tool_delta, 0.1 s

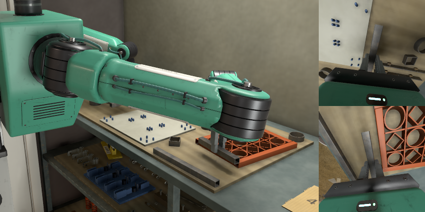R 185 496 1041, -1 100 0, 85 1 53, 19. L -131 495 1516, 0 100 1, -67 -1 75, 19. Base. Camera 1422, 0 33 94, 100 -1 0

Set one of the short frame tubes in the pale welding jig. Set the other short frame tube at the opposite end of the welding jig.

R501500495500500500481 L500500494500500500481 B500500500
